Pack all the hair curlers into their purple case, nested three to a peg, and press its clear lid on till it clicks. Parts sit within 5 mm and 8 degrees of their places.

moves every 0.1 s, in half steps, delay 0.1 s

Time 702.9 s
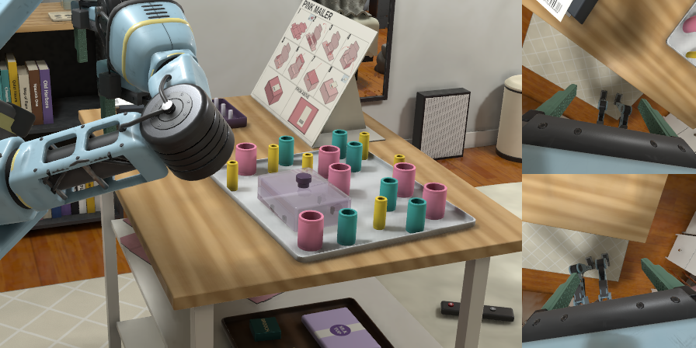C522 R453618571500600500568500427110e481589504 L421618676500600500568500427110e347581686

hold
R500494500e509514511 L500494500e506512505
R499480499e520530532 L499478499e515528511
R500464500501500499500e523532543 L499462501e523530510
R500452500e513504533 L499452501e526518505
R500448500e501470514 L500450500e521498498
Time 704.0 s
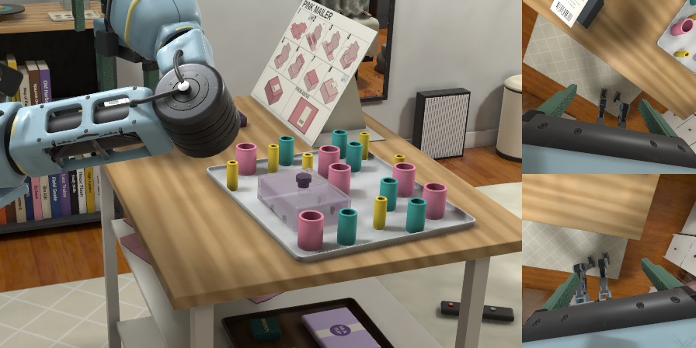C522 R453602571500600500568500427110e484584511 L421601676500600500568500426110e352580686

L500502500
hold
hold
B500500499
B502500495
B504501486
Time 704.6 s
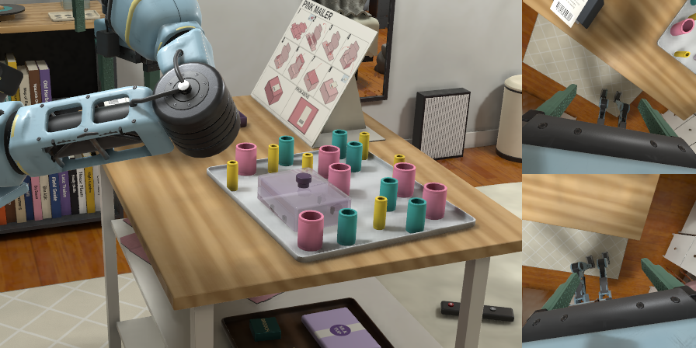C522 R453602571500600500568500427110e484584511 L421601676500600500568500426110e352580686

B507502476
B510502467
B513502459
B516503451
B518503444
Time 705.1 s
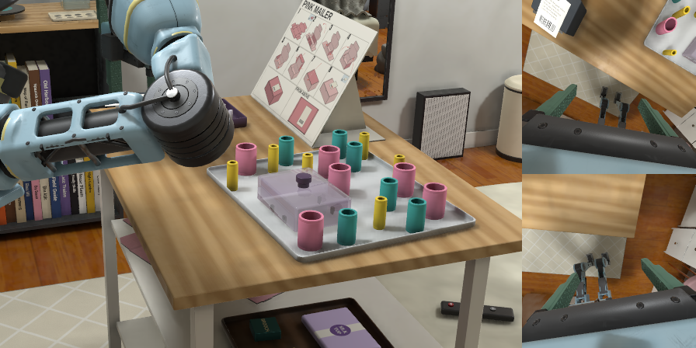C522 R457602564500600500560500420110e481584501 L435601671500600500560500420110e368580688

B519503437
B520503432
B522504428
B524504425
B524503422
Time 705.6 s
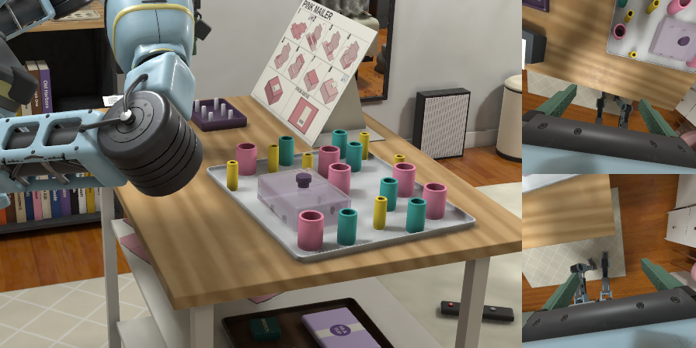C522 R463602544500600500539500408110e471584477 L469601654499600500538500408110e408580687

B524503420
B524504421
B524504423
B524504424
B523503427
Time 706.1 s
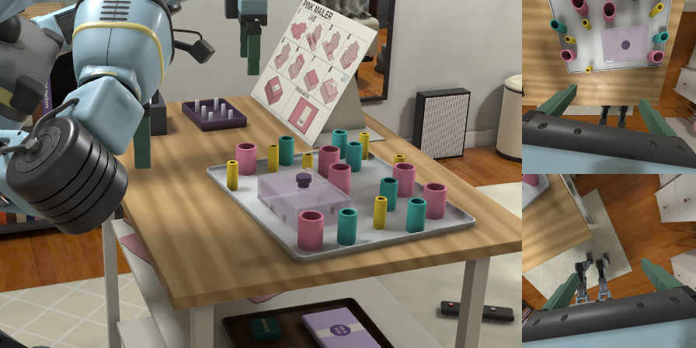C522 R464602520500600500509500400110e452584453 L502601622499600500509500400110e454580672

B521503432
B519503436
B517503444
B515503451
B513502458
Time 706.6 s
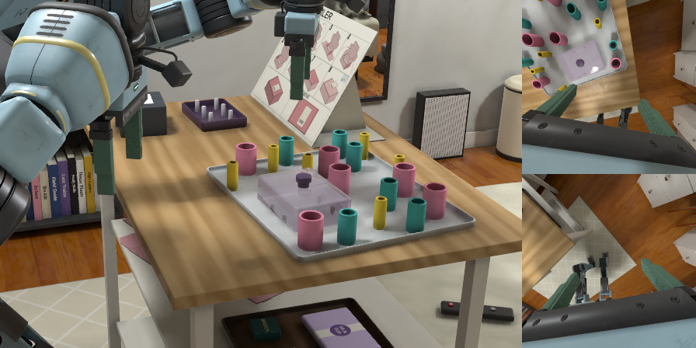C522 R459602499500600500484500401110e430584438 L522601589499600500483500401110e488580649

B510502467
B507502476
B505501485
hold
R500500500
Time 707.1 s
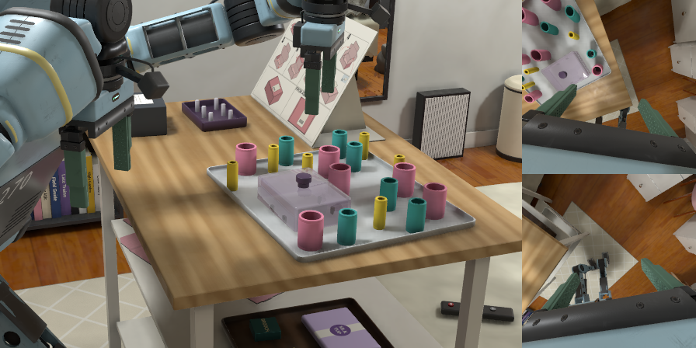C522 R456602491500600500472500404110e419584433 L528601572500600500472500404110e501580636

hold
hold
hold
hold
L506514517501492499460e497498521
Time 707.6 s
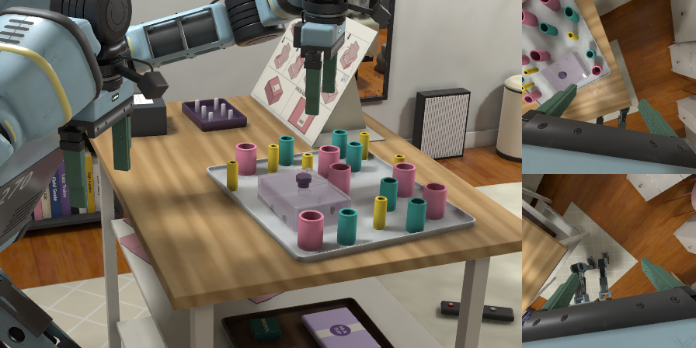C522 R456602491500600500472500404110e420584433 L528601572500600500472500404110e501580636

L510528536501484499460e493496543
L518542557500476497460e487492564
L523552573501468496460e479490579
L523556581501464496460e480506577
L525556583503464497500e483520569
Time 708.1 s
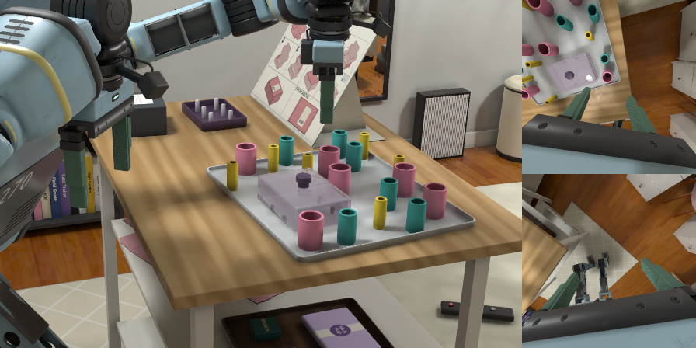C522 R456602491500600500472500404110e420584433 L532612586502600502493502400057e499578649

L526552584503466497500
L526548587501466496500
L526544590501464496500
L526540590503464497500
L525536591503466497500e472514551
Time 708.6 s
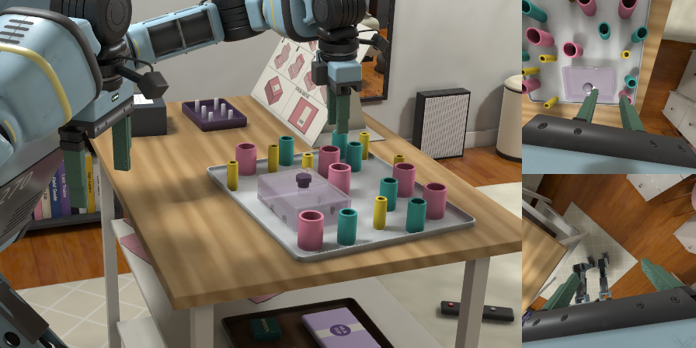C522 R456602491500600500472500404110e420584433 L540626610504600504527503404038e493585667

L526532592504466496500
L528528597503464494500
L528526597501464496500
L528522597503466497500
L526516595503466497500
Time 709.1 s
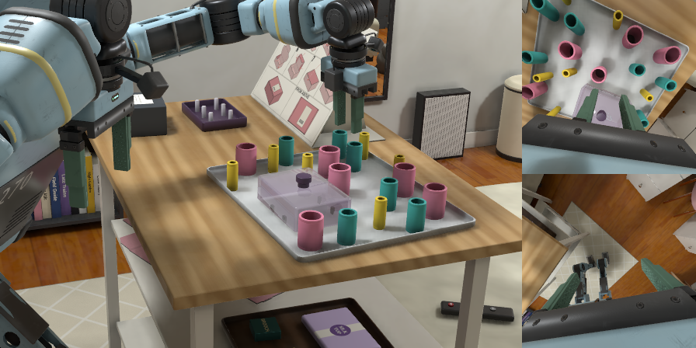C522 R456602491500600500472500404110e420584433 L547634636506600508558504418038e486590680

L527514598503464497500e482506522
L528514597504466496500e484502518
L528514597503466494500e485504516
L527514598501466496500e489506512
L527514598503464497500
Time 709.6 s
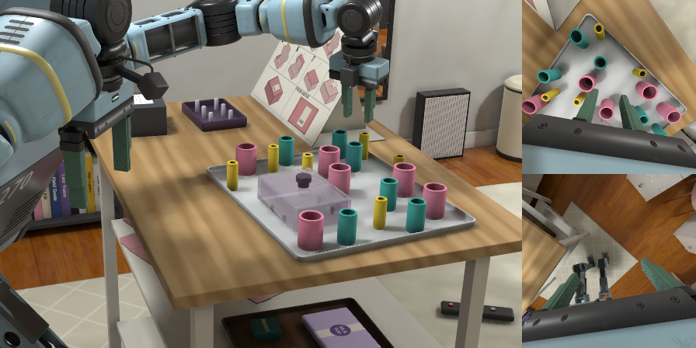C522 R456602490500600500472500404110e420584433 L555638663506599512581502442038e482593686

L528516597504464496500
L526516592503466494500
L525518588503468497500
L520520570503478497500
L514516543503488497500
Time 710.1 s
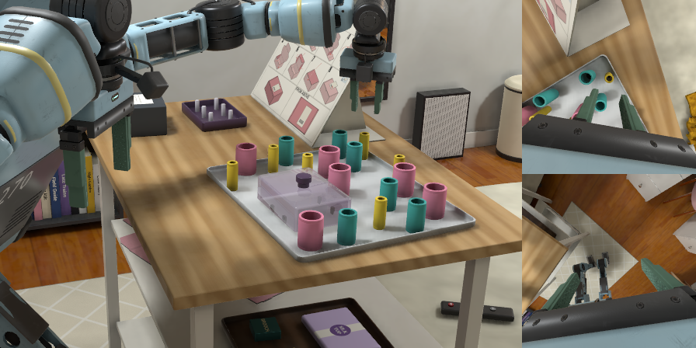C522 R456602491500600500472500404110e420584433 L562643689504599516596501471038e483595685

L507510522501494499500
hold
hold
hold
hold
L499522501
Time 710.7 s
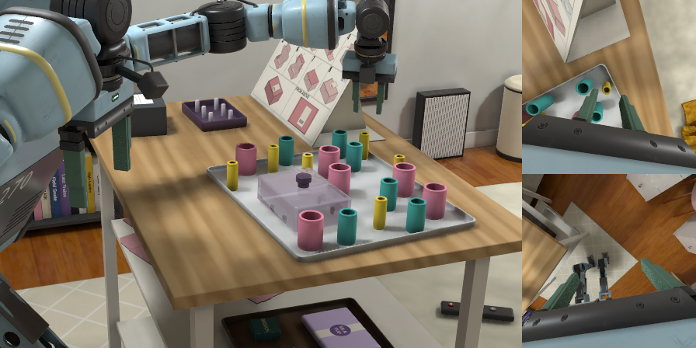C522 R456602490500600500472500404110e420584433 L564644693504598517597500475038e484596683

L497546503
L497560503
L499558501499500499492
L500552500
L500544500500500500500
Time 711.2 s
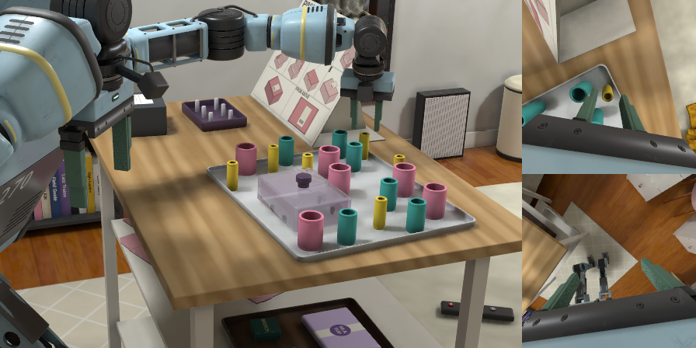C522 R456602491500600500472500404110e420584433 L563656694505598517597500474036e484600684

L501526499
hold
hold
L500498500500500500488
hold
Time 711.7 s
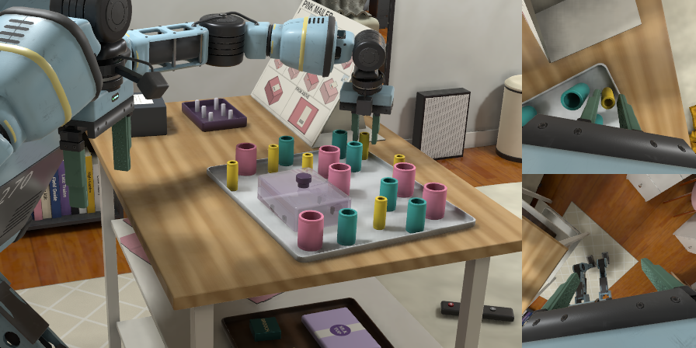C522 R456602491500600500472500404110e420584433 L563662694505598517597500474030e484603684

hold
hold
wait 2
L499478501
L499452501
L489428503e486470512
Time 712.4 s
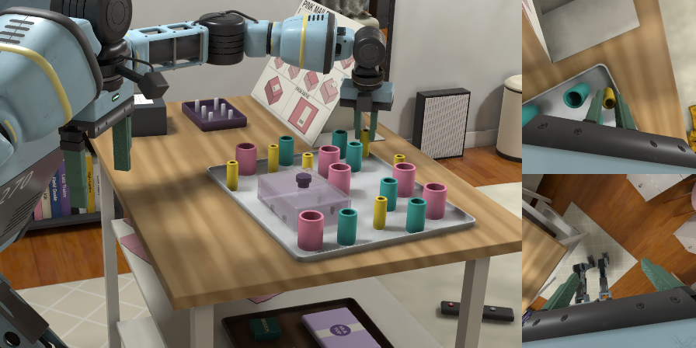C522 R456602491500600500472500404110e420584433 L563658694504598517597500474021e484602684

L473418508e474464525
L444434519
L419462529
L407484536
L405494541
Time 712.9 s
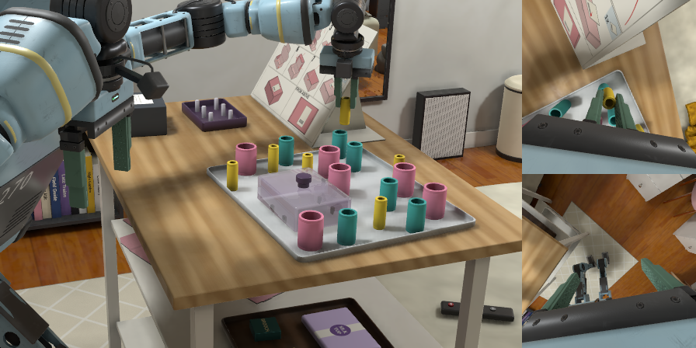C522 R456602491500600500472500404110e420584433 L549643699505598517597500474021e473596694

L406500543
L407500548
L410502553
L412502557
L413502562e417522522
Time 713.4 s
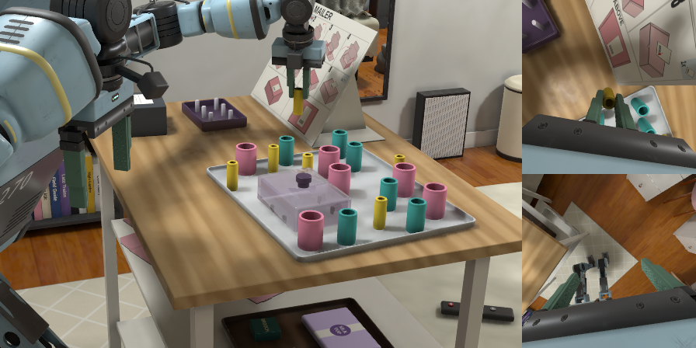C522 R456602491500600500472500404110e420584433 L524642712505599517597500474021e448601708

Re503504500 L419500564e424524514
L423500568e431520510
L426500571e435518505
L428502575
L432500579
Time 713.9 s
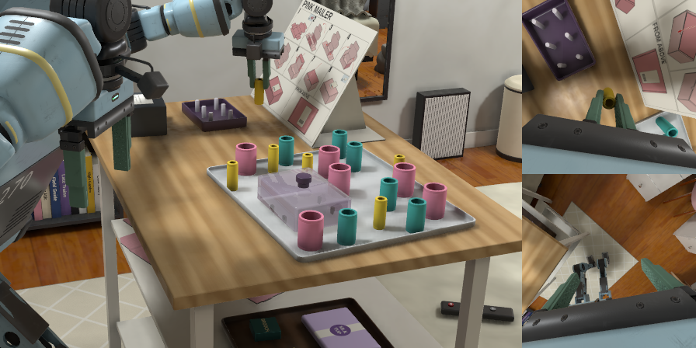C522 R456602491500600500472500404110e420584433 L502642731505599516597500474021e427607712

L438500582
L441500584
L445502586
L450502587e494502500
L453502590e504500501
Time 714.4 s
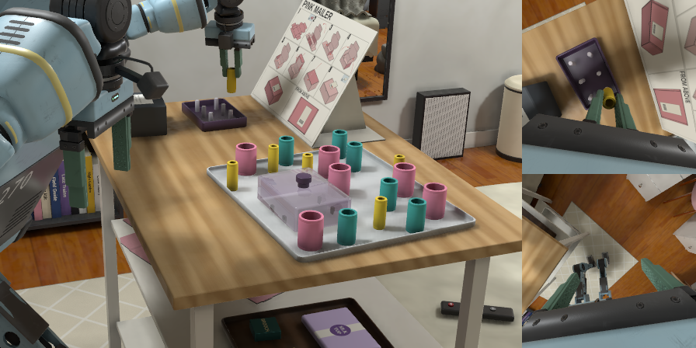C522 R456602490500600500472500404110e420584433 L486642754504599516597500474021e417608712

L460502585e513494501
L469504569
L482506549
L494504524
L500500506
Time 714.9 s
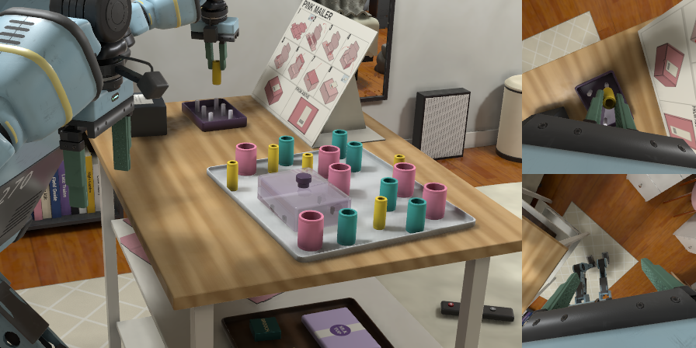C522 R456602491500600500472500404110e420584433 L477643773504599516597500474021e420606712

hold
L500500500
hold
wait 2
L500512500
L499524499
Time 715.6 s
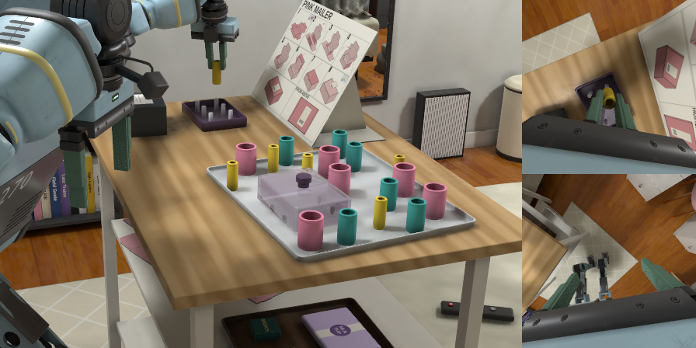C522 R456602491500600500472500404110e420584433 L478643773504598517597500474021e421606712

L499534499
L500540500
L500536500
L500532500
L500532500
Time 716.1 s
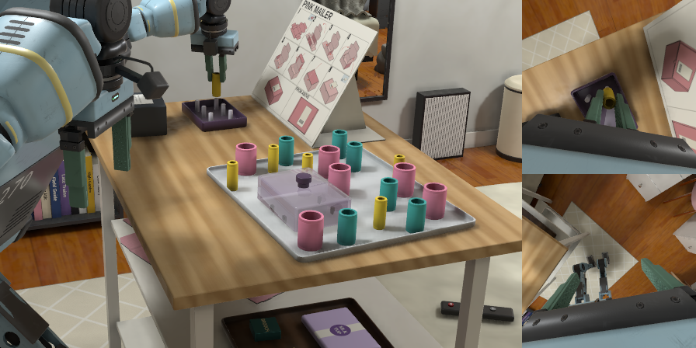C522 R456602491500600500472500404110e420584433 L477652773504598517597500474021e419608712

L500534500
L500528500
L500520500
L500512500
hold
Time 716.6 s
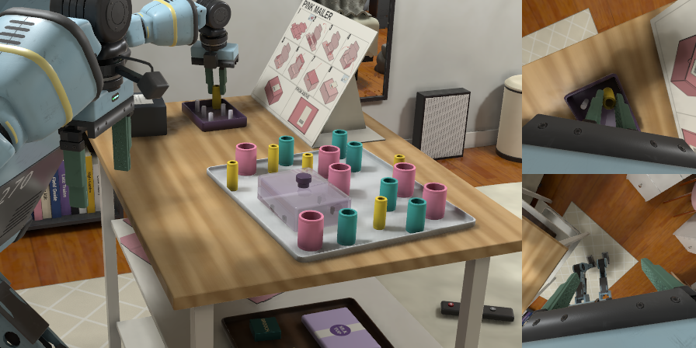C522 R456602491500600500472500404110e420584433 L477660773504598517597500474021e418610712

hold
hold
L500500500500500500513
L500496500
L500478500
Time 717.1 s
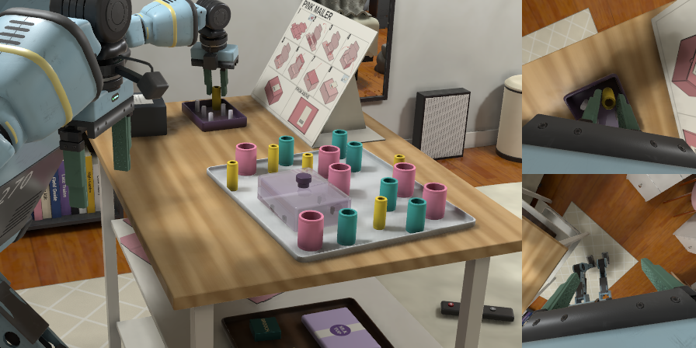C522 R456602491500600500472500404110e420584433 L477661773504598517597500474034e418610712

L503458497500500500504e504494501
L510448477499504501500e500496500
L522450452499508501500e496494502
L534468431496510502500e493500499
L542490413496512502500
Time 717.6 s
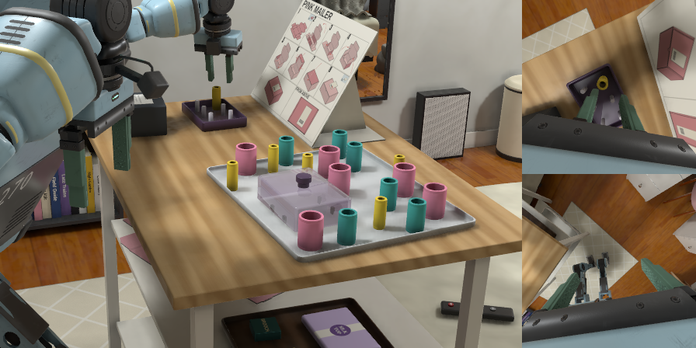C522 R456602491500600500472500404110e420584433 L481649766505599516596500471038e418609712

L546500406497512503500
L547500405496512502500
L547500405494514503500
L546500403494514503500e518500501
L546500406496512502500e524504500
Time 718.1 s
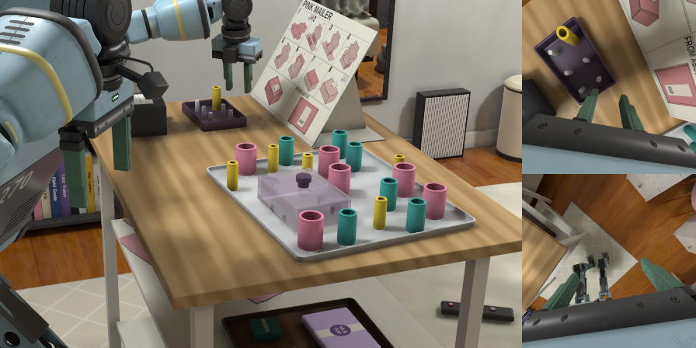C522 R456602491500600500472500404110e420584433 L493649740504599512591501459038e418609712

L546500406496512502500e530502500
L546500406496512502500
L546500406496512502500
L547500405494512503500
L546500406494514503500
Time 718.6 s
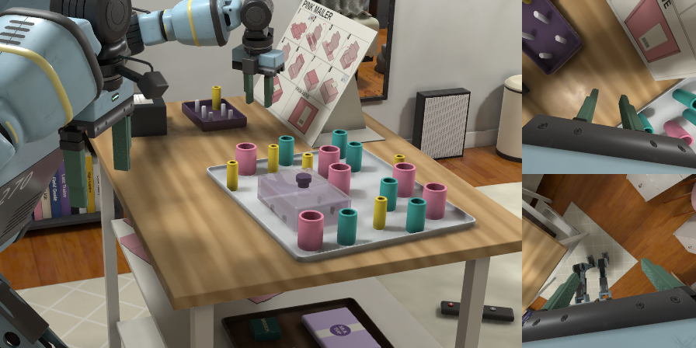C522 R456602491500600500472500404110e420584433 L505649713503600508586502449038e426608712

L546500406496514502500
L547500405496512502500
L547500405496512502500
L547498405496514502500
L544498405494514500500
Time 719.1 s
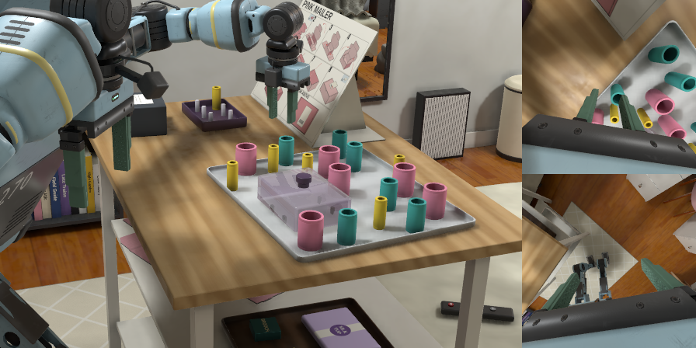C522 R456602491500600500472500404110e420584433 L518649687501600504579502439038e443603710

L544500405494512500500
L544500408496512502500
L542502413496512502500e568482468
Re497496500 L530512438497508500500e546486474
L514524470
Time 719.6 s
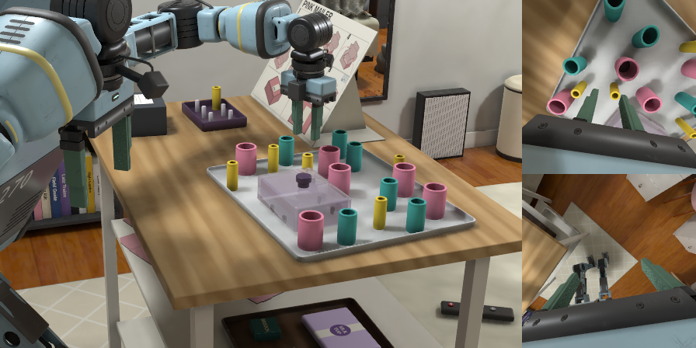C522 R456602490500600500472500404110e420584433 L529649662500600500571500430038e462599702

L504518490
hold
hold
hold
hold
L499522499
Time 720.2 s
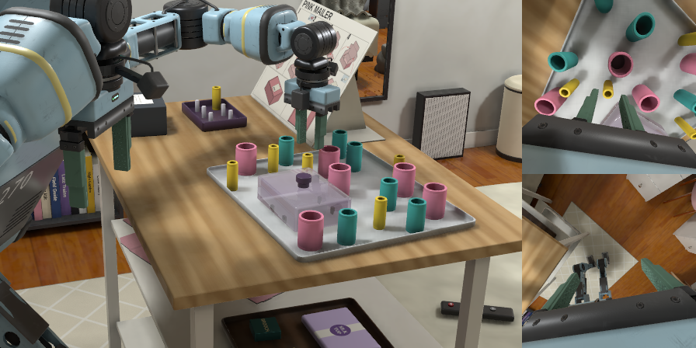C522 R456602490500600500472500404110e420584433 L530652659500600500571500430038e465598700

L496544496499500501493
L497550497
L499540499
L500522500
L500508500
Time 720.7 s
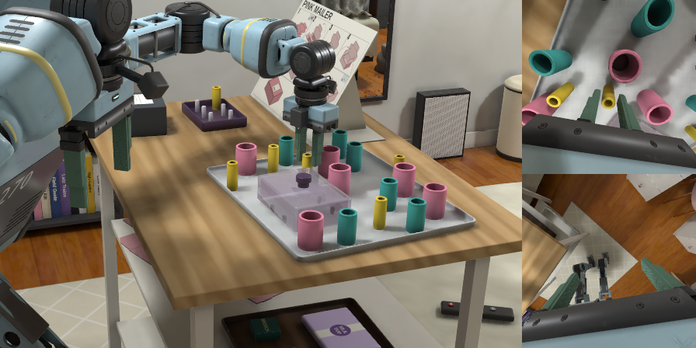C522 R456602491500600500472500404110e420584433 L529662659499600499571500430031e465600700

hold
L500500500500500500488
hold
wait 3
L500498500500500500497
hold
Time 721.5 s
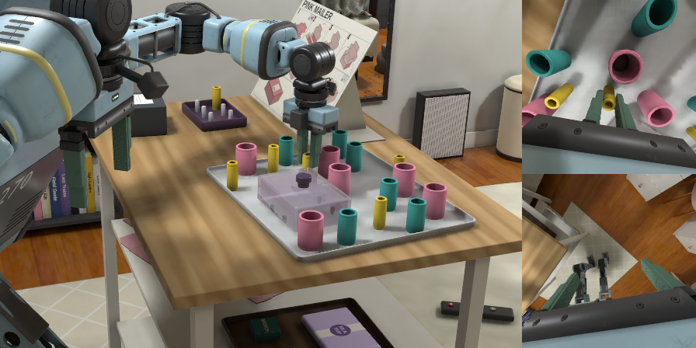C522 R456602491500600500472500404110e420584433 L529663659500600499571500430021e465600700

hold
hold
L497478503
L493454507
L484434523
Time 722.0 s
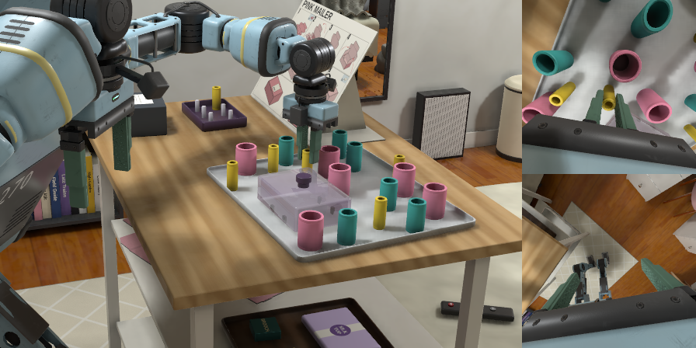C522 R456602491500600500472500404110e420584433 L529659659500600499571500430021e464600700

L473426544
L462438565
L452458578
L447476587
L447490590501500501500
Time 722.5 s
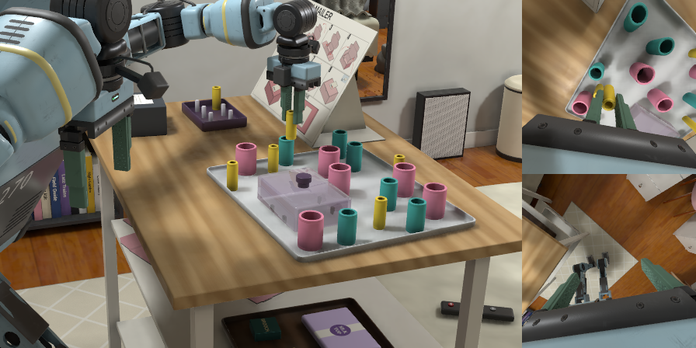C522 R456602491500600500472500404110e420584433 L520643675500600499571499429021e452600706

Re499500499 L447496590e431526518
L446500589e433530514
L446500589
L446500589
L447502590e439502507
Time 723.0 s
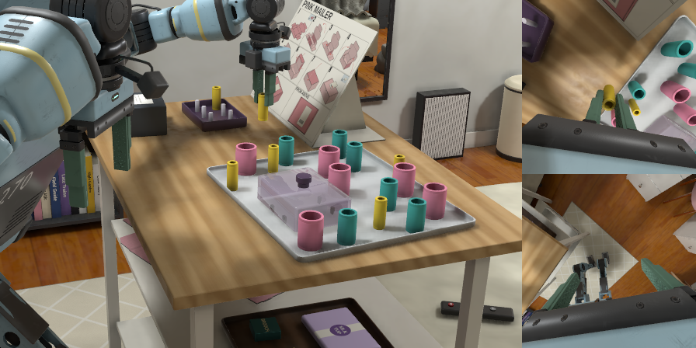C522 R456602491500600500472500404110e419583433 L505643700500600499571500429021e433606711

L448502588e441488505
Re501498501 L447500587e445474501
L447498587e449466499
L447498590e456476498
L448498588e467490497
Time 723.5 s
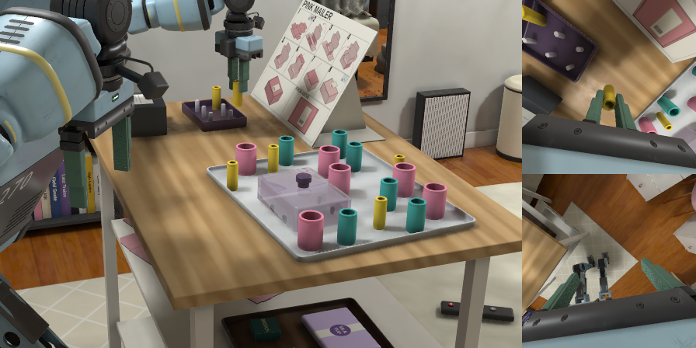C522 R456602491500600500472500404110e420584433 L490643725500600500571500429021e417602712

L447500590e473500497
L447502587
L447500587
L446500589500502500500
L447502587
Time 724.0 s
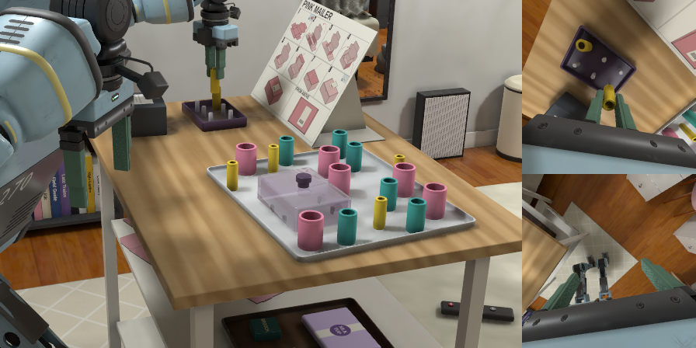C522 R456602491500600500472500404110e420584433 L476642750500600499571500429021e411601712

L450504584
L462504565
L475506545
L488504522
hold
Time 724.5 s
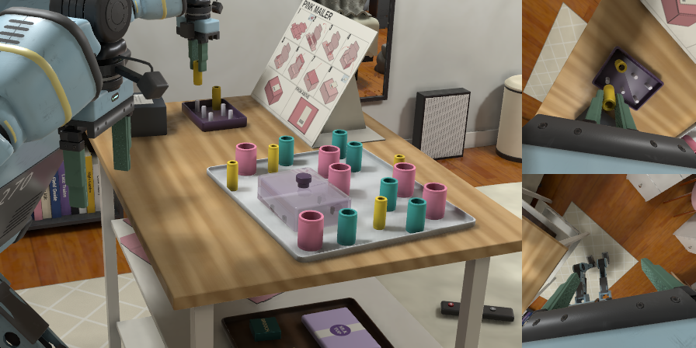C522 R456602491500600500472500404110e420584433 L465643768500600499570500429021e414599712

L500500500
hold
hold
L500514500
L497528500
L497538500
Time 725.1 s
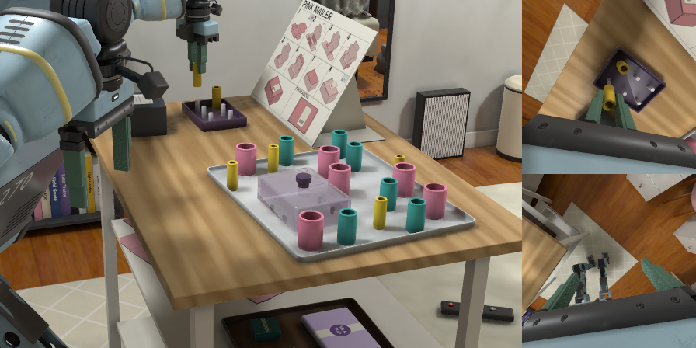C522 R456602490500600500472500404110e420584433 L465645768500600500570500429021e413599712

L500542500
L501538499
L501532499
L500532500e501518501
L500532500
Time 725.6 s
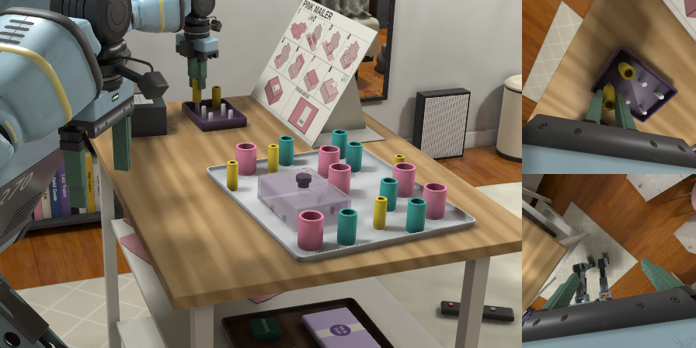C522 R456602490500600500472500404110e420584433 L465656768500600500570500429021e412602712

L500528500
L500522500
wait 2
L500502500
hold
L500502500500500500513
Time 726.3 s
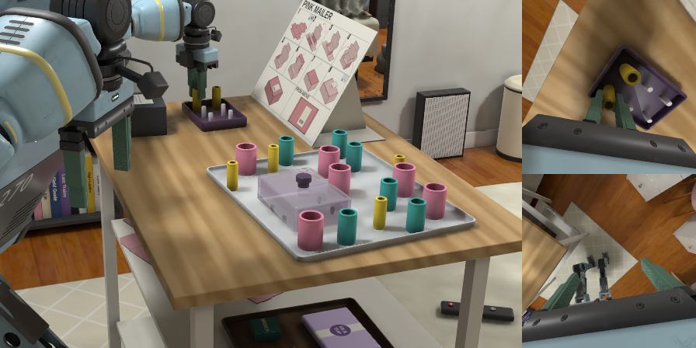C522 R456602490500600500472500404110e420584433 L465661768500600500570500429021e412605712

hold
L500500500
hold
L500494500
L500476500
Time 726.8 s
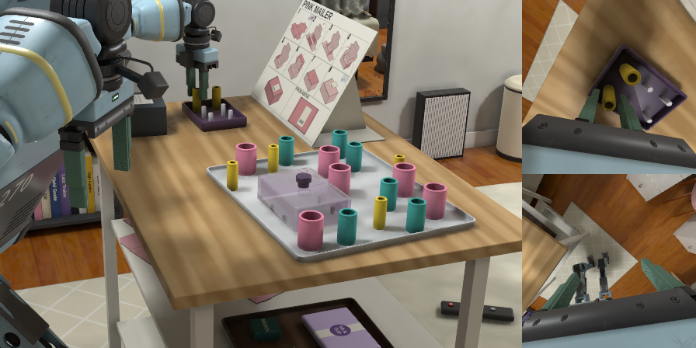C522 R456602491500600500472500404110e420584433 L465661768500600500570500429034e412605712

L501456499500500500504
L504438484500498500500
L507432463500496500500
L514454434500494500500
L522484409500494500500e462508494
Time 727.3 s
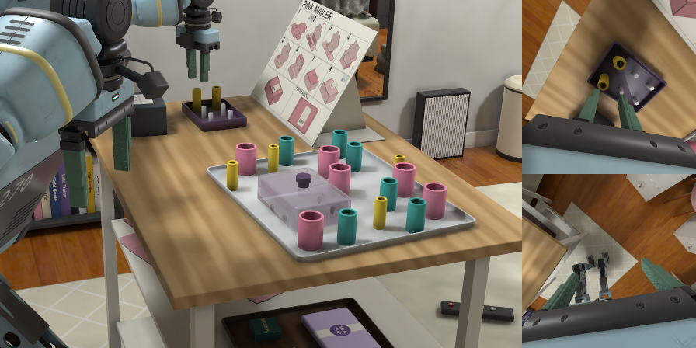C522 R456602491500600500472500404110e420584433 L466647762500600500572500430034e410601712

L523500399499494501500
L524502394499494501500
L526502396500494500500
L527500394499492499500e489506498
L527500394499492499500e496496499
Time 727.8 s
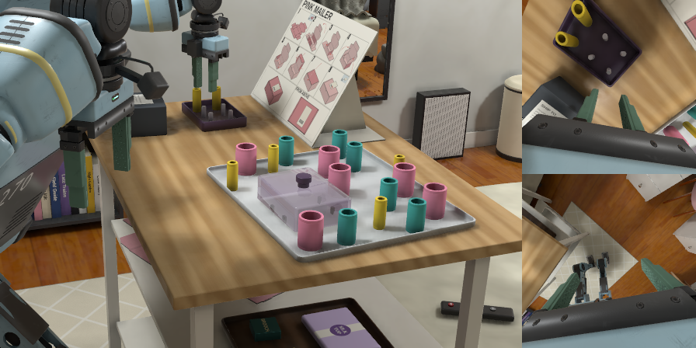C522 R456602490500600500472500404110e420584433 L472647734500600501576501435038e401602710

L527502394500494500500e500478500
L524504394499494501500e509486502
L527500394497494500500e521498506
L527502394497494500500e529500507
L527502394499492499500e537500507
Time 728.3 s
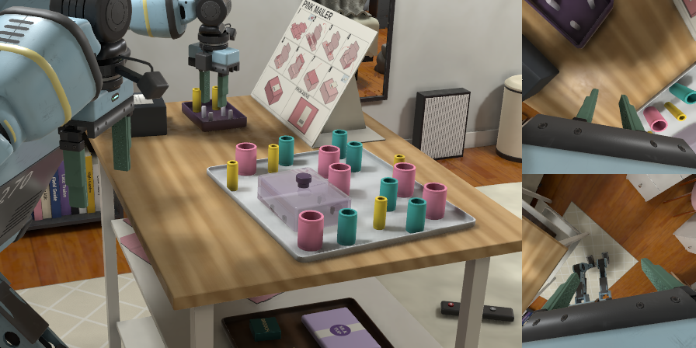C522 R456602491500600500472500404110e420583433 L479646705499600501580501440038e402600710

L526500396499492499500e547504508
L526498396499494499500
L526500396499494499500
L526502396499494501500
L526500396499494501500
